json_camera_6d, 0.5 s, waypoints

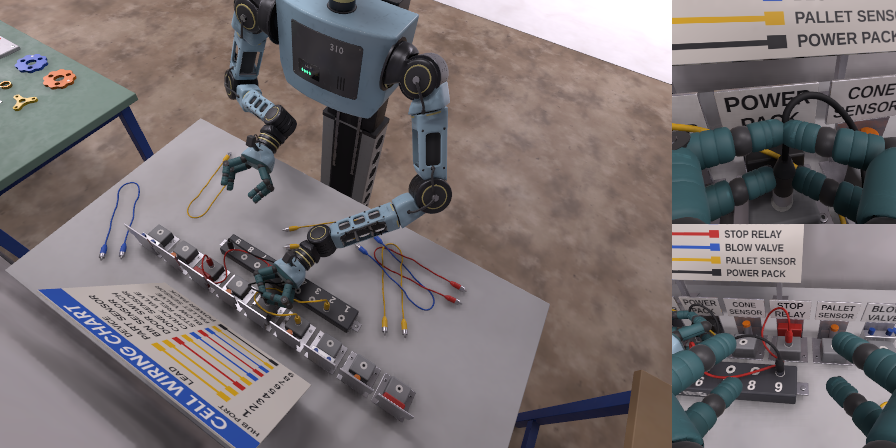R -248 -82 925, -44 88 -19, -89 -41 20, 64, tips 19 -40 123, 19 40 124, -19 40 123, -19 -40 123. L -187 189 883, -68 66 -33, -73 -59 35, 0, tips 19 5 106, 19 -6 107, -19 -12 108, -19 12 108. Base. Camera 930, 6 -54 -84
{"right": {"position": [-0.248, -0.082, 0.925], "rotation": [-0.098, -0.260, -0.961, -0.890, -0.408, 0.201], "gripper": 0.064, "thumb": [0.019, -0.040, 0.123], "index": [0.019, 0.040, 0.124], "middle": [-0.019, 0.040, 0.123], "ring": [-0.019, -0.040, 0.123]}, "left": {"position": [-0.187, 0.189, 0.883], "rotation": [-0.039, -0.476, -0.878, -0.731, -0.585, 0.350], "gripper": 0.000, "thumb": [0.019, 0.005, 0.106], "index": [0.019, -0.006, 0.107], "middle": [-0.019, -0.012, 0.108], "ring": [-0.019, 0.012, 0.108]}, "base": [0.000, 0.000, 0.000]}

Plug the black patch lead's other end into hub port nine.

{"right": {"position": [-0.248, -0.082, 0.925], "rotation": [-0.098, -0.259, -0.961, -0.890, -0.409, 0.201], "gripper": 0.064, "thumb": [0.019, -0.040, 0.123], "index": [0.019, 0.040, 0.123], "middle": [-0.019, 0.040, 0.123], "ring": [-0.019, -0.040, 0.123]}, "left": {"position": [-0.186, 0.192, 0.889], "rotation": [-0.042, -0.470, -0.882, -0.731, -0.587, 0.348], "gripper": 0.000, "thumb": [0.019, -0.002, 0.101], "index": [0.019, 0.006, 0.096], "middle": [-0.019, 0.003, 0.096], "ring": [-0.019, -0.002, 0.096]}, "base": [0.000, 0.000, 0.000]}
